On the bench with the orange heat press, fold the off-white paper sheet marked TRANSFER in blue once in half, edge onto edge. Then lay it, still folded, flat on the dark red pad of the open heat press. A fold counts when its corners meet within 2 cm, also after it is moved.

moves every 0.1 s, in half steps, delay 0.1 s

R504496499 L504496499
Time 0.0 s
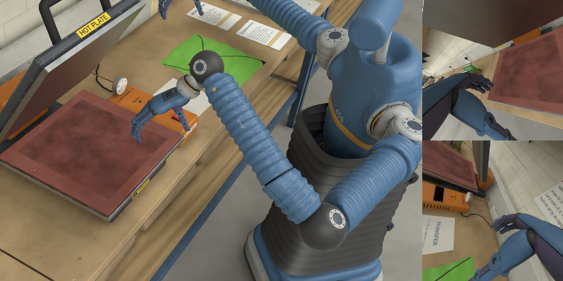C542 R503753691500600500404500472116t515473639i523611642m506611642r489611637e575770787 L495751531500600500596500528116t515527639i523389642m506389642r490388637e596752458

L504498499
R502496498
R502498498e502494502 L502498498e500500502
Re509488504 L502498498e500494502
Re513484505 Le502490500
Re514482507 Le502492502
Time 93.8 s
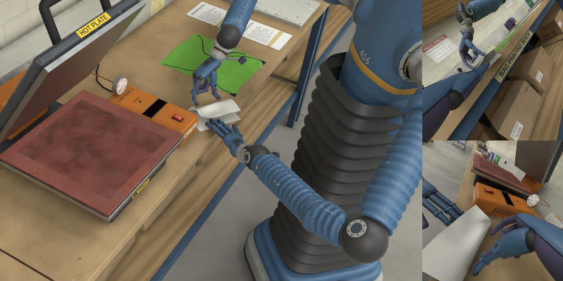C542 R532811643513597477413500450049t515496642i515586642m506534581r491532571e585749784 L551836599481591536544541420033t562380584i527337609m504325615r481336610e624761457

R508496488 Li500502501m501504504
R508496488 Lm501504505r500503503
R508494488 Li500503502m501505506
R508494488 Li500503503r500503504
R510494488 Li500503503m501505506r500503504
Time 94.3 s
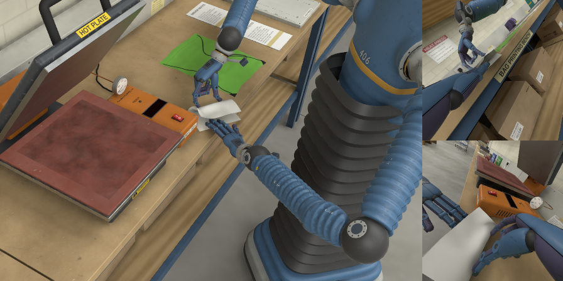C542 R533811641513597477414500450049t515496642i515586642m506534581r491532571e584751782 L551836599480591536544541420033t562380584i527339609m504326615r482336611e624761457

R510494488 Li500503503m501506507
R508492490 Li500503503r500504504
R506492491 Li500503504m501506507
R508494490 Lm501506507r500504504
R508496488 Lm501506507
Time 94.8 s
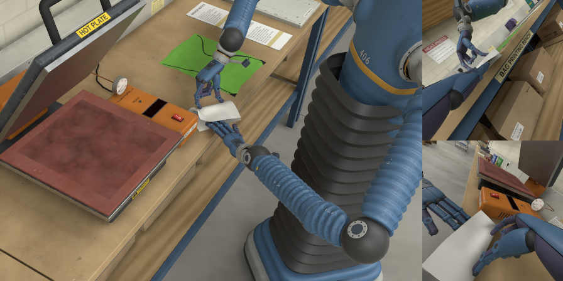C542 R535810638513597477414499450049t515496642i515586642m506534581r491532571e583753781 L551835599480591537544542421032t562380584i527339611m504327616r482337612e624761457

R508496488
R508496488 Lm501506507
R508496490 Lm501507507
R508496490 Li500502503
R508496490 Lr500503504
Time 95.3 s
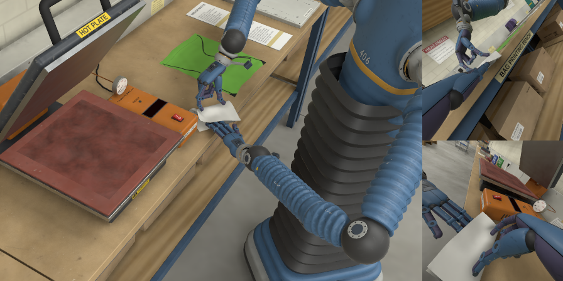C542 R536810635513597477414500450049t515496642i515586642m506534581r491532571e582755779 L551835599480591537544542421032t562380584i527339611m504327617r482338612e624761457

R506498489 Li500502503
R506498491
Lm501507507
R504496497
hold
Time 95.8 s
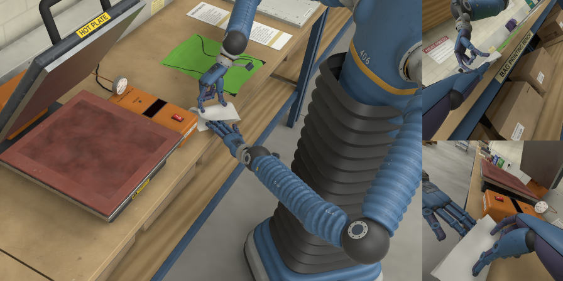C542 R537810634513597477414499450049t515496642i515586642m506534581r491532571e581756778 L551835599480591537544542421031t562380584i527339612m504328617r482338613e625761457

hold
R504494497t500497500i500503500 Lr500502503
R504490497498500502500t500493500i500507500 Li500502502m501507507
R503490495t500491501i500510500 Lr500502502
R503490495t500488500i500511500 Lm501507508r500500499
R505490493t500488499i500511500 Lr500503502
R505492493t500488497i500511500 Li500501501m501506507r500501500
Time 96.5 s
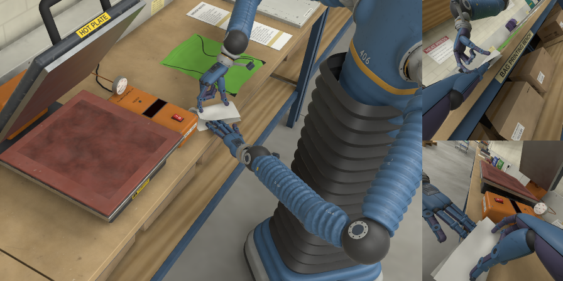C542 R537808633512597477414498450065t515486643i515598643m506534581r491532571e581757777 L551835599479591537544542421031t562380584i527340612m504328618r482338614e625762457

R505494493t500489496i500511500
R505494493
R504494491 Lr500500499
R504496491 Lr500500498
R503498493 Li500501500m501505506r499499497
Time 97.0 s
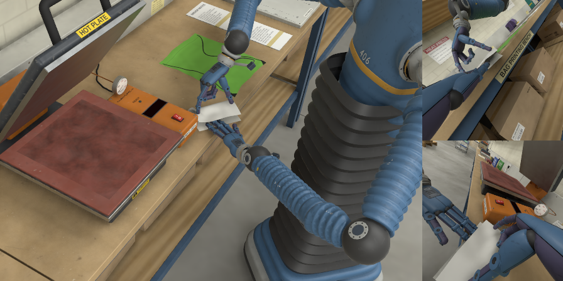C542 R538807631512597477414498450085t515473639i515611643m506534581r491532571e580758776 L551835599479590537544543421031t562380584i527340612m504328618r482338614e625762457

R503500495 Li499500500r499498495
R504502497 Li499500500r499496494
R504502497 Li500500501m500506507r499494491
R504504497 Li500501501r500500499
R504506497 Lr501503504
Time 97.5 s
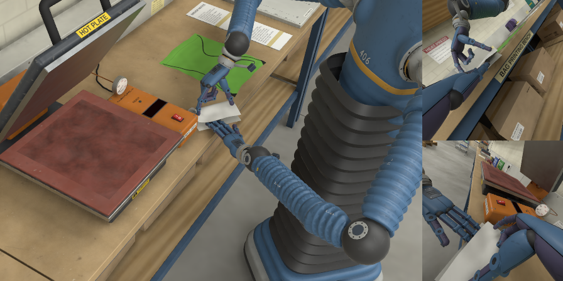C542 R538808630512597477414498450085t515473639i515611643m506534581r491532571e580759775 L551835599480591537544542421032t562380584i527339610m504326616r481333606e625761457

R504508497
R502508500
R499506504 Li500501502
R496504511 Lm500508508
R493502516
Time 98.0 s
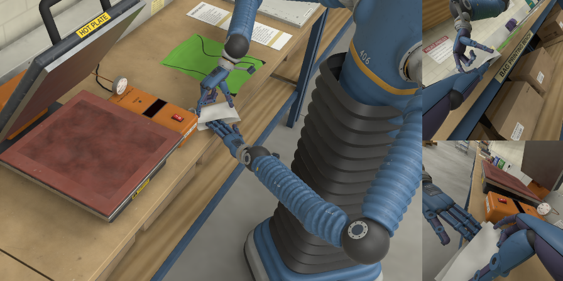C542 R538811631512597477414498450085t515473639i515611643m506534581r491532571e580760776 L551835599480591537544542421032t562380584i527339610m505326616r482337611e625761457

R491502516 Li501502502m500509508
R491500516 Lr500501501
R491498516
R491498516 Lm500510509
R491498516 Li500502502m500510510
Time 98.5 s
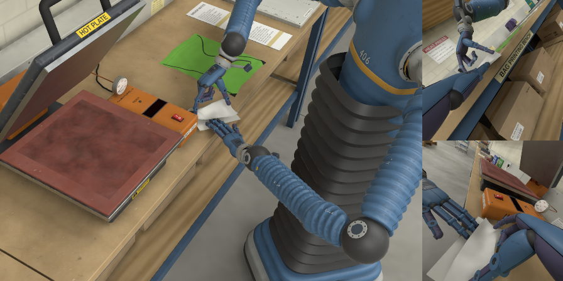C542 R535812636512597477414498450085t515473639i515611643m506534581r491532571e583756779 L551835599480591537544542421032t562380584i527339611m504327616r482337611e624761457

R491500516
R492500518
R492500518
R491498516 Lr499501501
R496498509 Lm500510510
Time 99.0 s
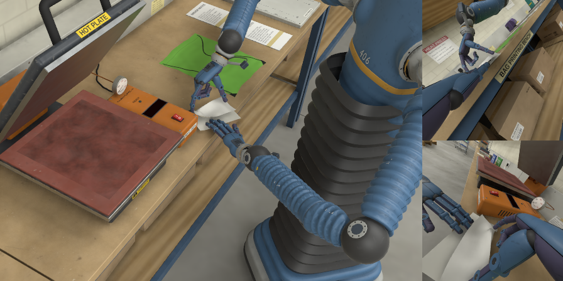C542 R532813641512597477414498450085t515473639i515611643m506534581r491532571e585752782 L551835599480591537544542421031t562380584i527339611m504328616r482337612e624761457

Lm500510511r499501502
hold
Li500502503
Lm501509511
Lm501509510
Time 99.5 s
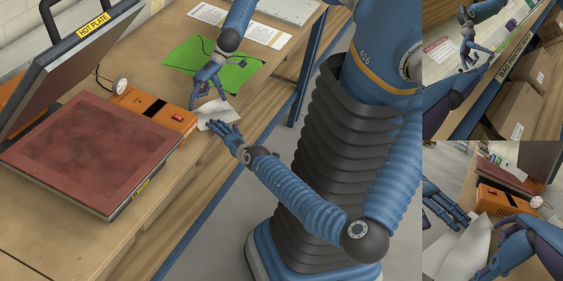C542 R532813641512597477414498450085t515473639i515611643m506534581r491532571e585752783 L551835599480591537544542421031t562380584i527339611m504328617r482337612e625761457

hold
Li500502501m501507508
Lm501508509
Lm501508508
hold
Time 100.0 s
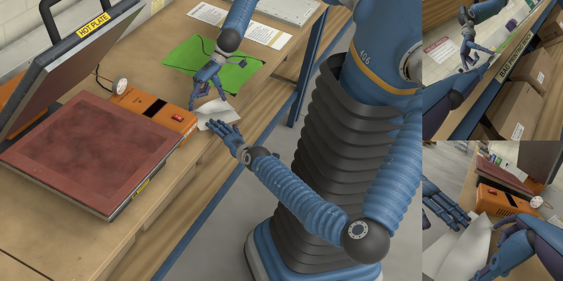C542 R532813641512597477414498450085t515473639i515611643m506534581r491532571e585752783 L551835599480591537544543421031t562380584i527340611m504327618r481337613e625761457

Lm500509509r501500500
R503496495500494500500
R505496493500488502500 Li500501501
R506494491499486504500
R509492492495486507500 Lr500501500
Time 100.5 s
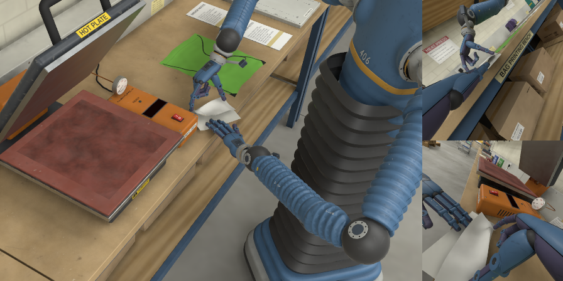C542 R532813641512597477416497445085t515473639i515611643m506534581r491532571e585751782 L551835599480591537544542421031t562380584i527340611m504327617r482337612e625761457

R509488494492488510500 Li500500501
R510488498490490512500t500502501i500497500
R513488501489492515500t500506502i500493501m500500499r500500499
R511488504487494515500t500517506i500481503m500500496r500500496 L502502500m500510509
R511488504489496515500t501534508i501465501
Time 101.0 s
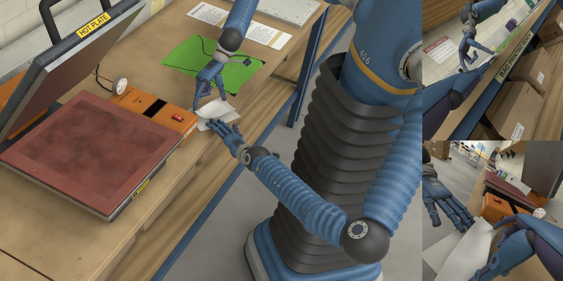C542 R534810640504595470423484438080t515476640i515606643m506534580r491532570e589748787 L551835599480591537544542421032t562380584i527339611m504327617r482338612e625761457

R511488504490496512500t501540506i502459497m500500496r500500496
R513492501491496508500i501472495m500500496r500501496 Lm501511510r500499500
R509494502495496505500t499483495i499513498m500500504r500500504 Lm501511511
R509496502497496505500t500478492i499526501
R509496502498494502500t500488494i499515501
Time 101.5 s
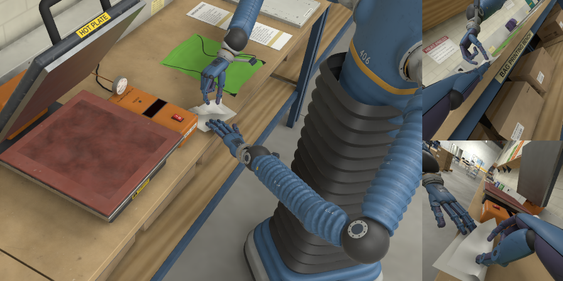C542 R536809640497593464427473437039t515501647i515576642m506534577r491532568e593745790 L551835599480591537544542421031t562380584i527339611m504328617r482337612e624761457

R508498500498494500500t500502497i500504500
R506498501500496500500t500498500i500504500 Lm502511512
R506500501502496498500t499489502i500510500
R506500501504494497500t500494502i500500499
R506502499507492494500t500500499i500499500 Lm501509510
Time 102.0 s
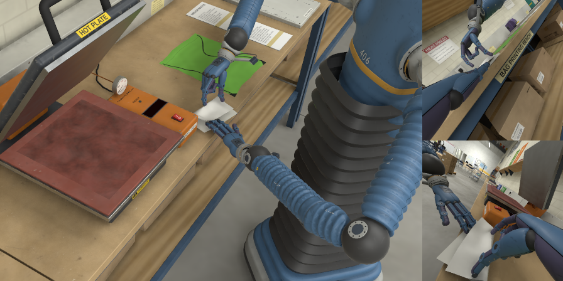C542 R537809641499593463430473433058t515491643i515593643m506534580r491532571e593744790 L551835599480591537544542421031t562380584i527340612m504328618r482337612e625761457

R504502499509492492500t500501498i500499500 Li500500499
R504502497512492489500
R503504495514492487500t500500499
R503504493516494487500
R499504494516498487500 Lm501509509
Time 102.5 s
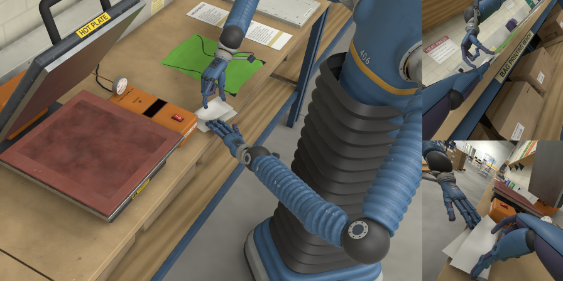C542 R538811641511596473433487427057t515491641i515591642m506534580r491532571e587744787 L551835599480591537544542421031t562380584i527340611m504328618r482337612e625761457

R497504496516508487500
R496502501512516489500e481506486
R495500505507520494500
R495498507504522497500
R497498507502524500500
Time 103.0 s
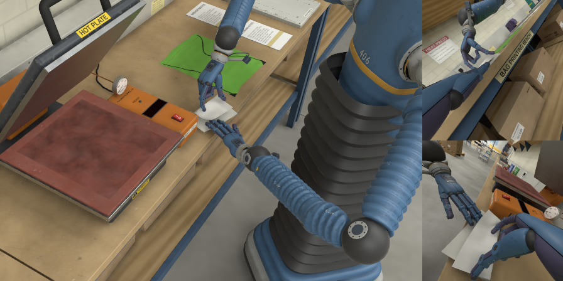C542 R537812642517597481425500434057t515491641i515592642m506534580r491532571e584746784 L551835599480591537544542421031t562380584i527340611m504328617r482337612e625761457

R497496507500524502500
R498496509500524500500
R498498509500522500500 Lm501510510
hold
R502496500500504502500
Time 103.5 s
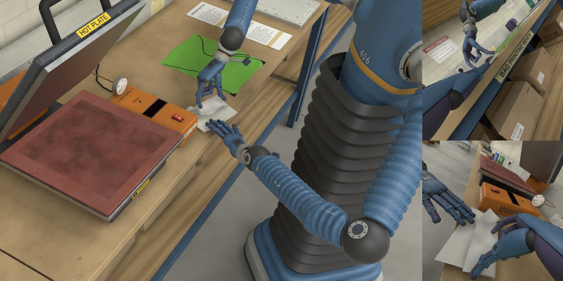C542 R536812644514597478414501450057t515491641i515592642m506534580r491532571e586747785 L551835599480591537544542421031t562380584i527340611m504328617r482337612e625761457

hold
hold
hold
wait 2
R498496498504500491500 L504508499
R496492499509496484500 L504510499
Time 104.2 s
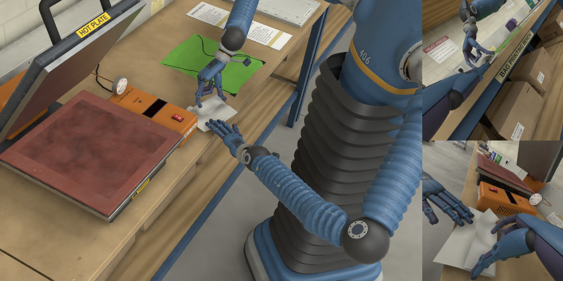C542 R536812644513597478413500451057t515491641i515592642m506534580r491532571e586747785 L551835599480591537544542421031t562380584i527340611m504328617r482337612e625761457

R492490500513486483500
R488492502511478485500 L504508499i500500501r500501501
R487494507506472491500 L504508499493500497500
R489498506502472498500 Lm501511512r500502501
R490500502500482500500 Li500501502r500502502
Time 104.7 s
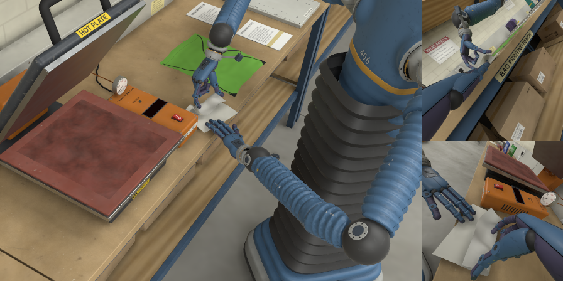C542 R533811646528595489423515438057t515491641i515592642m506534580r491532571e580746781 L551836599479590537544543421032t562380584i527338610m504327616r482336611e626763457

R489498494500492500500 Lm501512513
R488498490498496502500 Li500502502
R488500490498496502500 Li500500499r500502502
R488500490498496502500 Li500501500
R487500488496498503500t499501501 Li500502502r499502502
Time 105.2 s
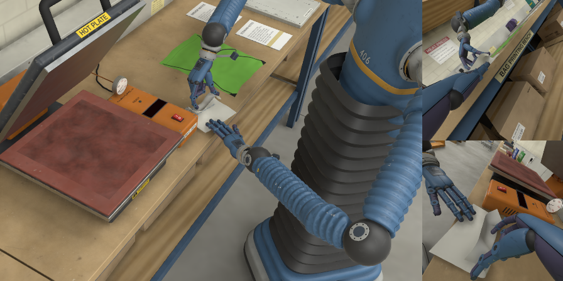C542 R530812645528596491428514432057t515490641i515591642m506534580r491532571e578747779 L551836599478590537544543421032t562380584i527338610m504327616r482337611e626763457

R489500488497500505500 Lr499502503
R489500488497500505500t499501500 Li500501502
R489498486496500503500i499502500 Lm502513513r499503503
R489498486496500503500
R489500486497500505500 L502506500i499502502
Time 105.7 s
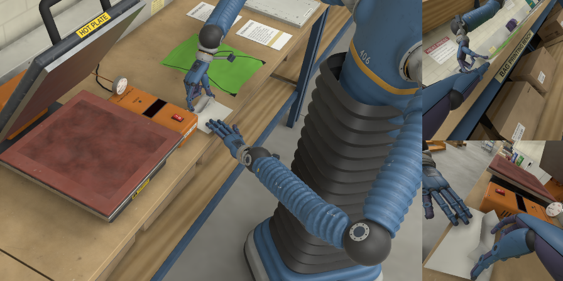C542 R526812641525596488428510431057t515491641i515591642m506534580r491532571e576749778 L551836599478590538544543421032t562380584i528338611m503327617r482337612e626763457

R489500488497500505500 Lm503513513
R489500488496500503500
R489498488496500503500t500501500
R492498491 Lm503513512
Ri501500499
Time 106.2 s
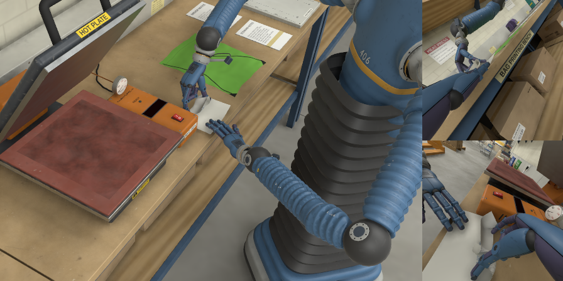C542 R523813638522596485428506431058t515490641i514592642m506534580r491532571e575751776 L551836599478590538544543421032t562380584i527339611m504327617r482338612e626763457

Ri501500500 Lr499501502
Rt499502501i500499500 Lm503513513
hold
hold
hold
R507494505
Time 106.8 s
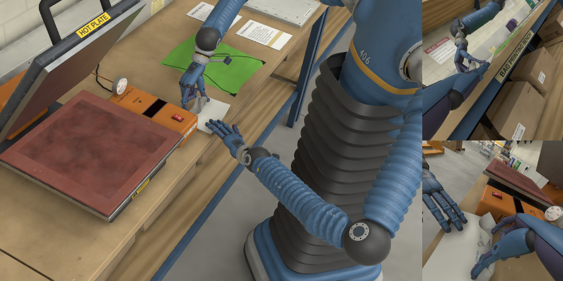C542 R522813638522596485428505431056t515492642i515592642m506534580r491532571e575751776 L551836599478590538544543421032t562380584i527339611m504327617r481337612e626763457

R512492508
R514490509
R515490511t500499500 Lm503514514
R515490511
R514490509
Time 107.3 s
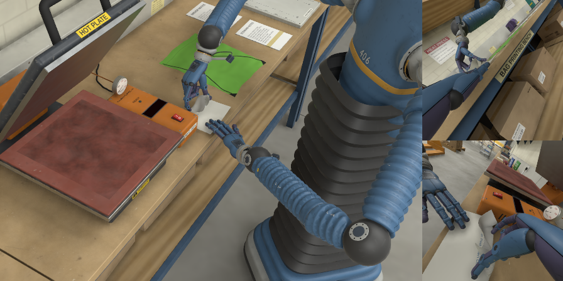C542 R525812641522596485428505431056t514492642i515592642m506534580r491532571e578748779 L551836599478590538544543421031t562380584i527339611m504328617r481337612e626763457

R514490509 Lr500502502
R517490511502500500500t501500500
R517488511
R516488509
R516490509
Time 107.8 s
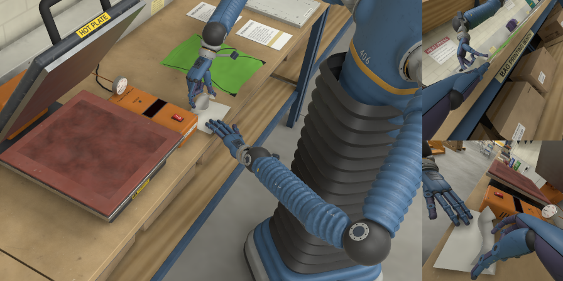C542 R529810644522596485428506431057t515491642i515592642m506534580r491532571e580746782 L551836599478590538544543421031t562380584i527339611m504328617r481337612e626763457

R517488511502500498500 Li499502501
R514482509
R511476506
R509472504
R507472505 Li499501502
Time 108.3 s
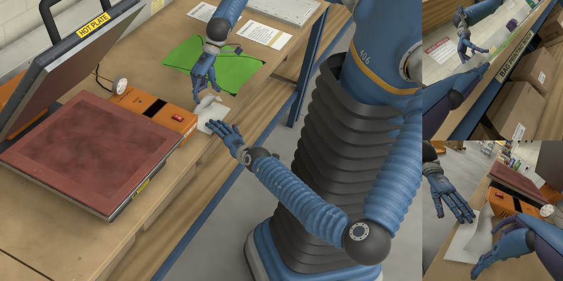C542 R532807646523596486428507431057t515491642i515592642m506534580r491532571e582743784 L551836599478590538544543421031t562380584i527340611m504328617r481337612e626763457

R504470507
R500470508498500502500
R494468511 Li500501501
R492468512498500502500
R490466512496500503500
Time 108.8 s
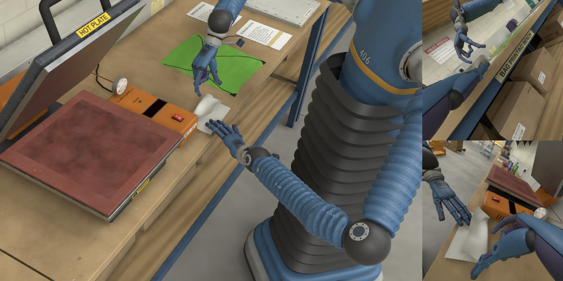C542 R531798649522597485428505431056t515491642i515592642m506534580r491532571e584738787 L551836599478590538544543421031t562380584i526340611m504328617r481337612e626763457

R490468510 Lr500502502
R495480507
Li500500501
R502496500
Lm502514514
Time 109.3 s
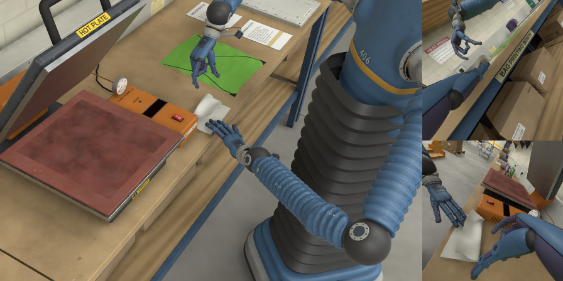C542 R530794651521597484428504431056t515491642i515592642m506534580r491532571e586735788 L551836599478590538544543421031t562380584i527339611m504328617r482337612e626763457

Li501501501
hold
Li501501501
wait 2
Lr501501502
hold
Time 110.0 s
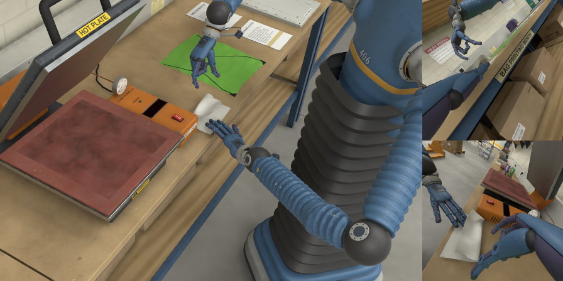C542 R530794651521596484428504431056t515491642i515592642m506534580r491532571e586735788 L551836599478590538544543421032t562380584i527339611m505328617r482337612e626763457

hold
hold
Lr500502501
Lm501515515
hold
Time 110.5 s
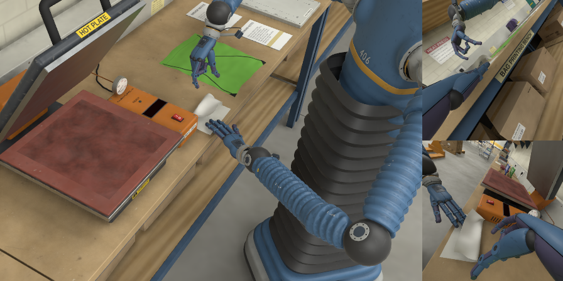C542 R530794651521596484428504431056t515491642i515592642m506534580r491532571e586735788 L551836599478590538544543421032t562380584i527339611m505327617r482337612e626763457

hold
Lm501515514
R499500496500500502500t500502500i501497500 L502508502493502495500
R492510493501496504500t500505500i501494500 L497508505493506495500
R486518493501494504500t500508501i500491500 L493508506492510493500i500501501
R484520493501494504500t500510502i500490500 L489508506491512494500r500500501
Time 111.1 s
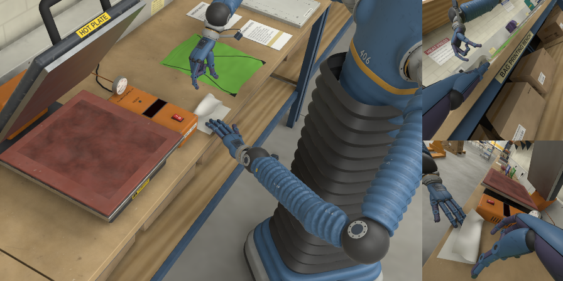C542 R528796650519597485429503429049t515496642i515586642m506534580r491532571e585737787 L550836600480590539541544420031t562380584i527340612m504328618r482338613e622759458

R486520493503492505500t500506501i500495500 L489508506491514494500
R486520493503492505500t500505501i500495500 L491508506491514494500
R486520491501492506500t500504500i500497500 L489508504491512494500
R486518491501494506500t499507501i500492499m500500499r500500499 L489508506491512494500
R486518491501494506500t499500500i500499500m500499500r500499500 L489506506491512494500i499500500
